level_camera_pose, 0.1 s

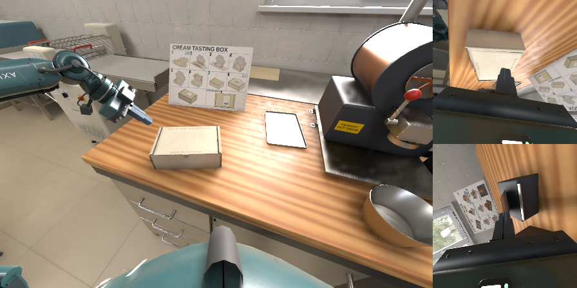R 896 299 181, 51 51 70, -29 86 -41, 0. L -221 290 429, 53 82 21, -3 -24 97, 0. Base. Head 2 42. Camera 440, 0 68 74, 100 0 0
R724575295551551570471586459000 L445573357553582521497476597000 B500500500 E500500

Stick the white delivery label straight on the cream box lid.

R721567293551551570471586458000
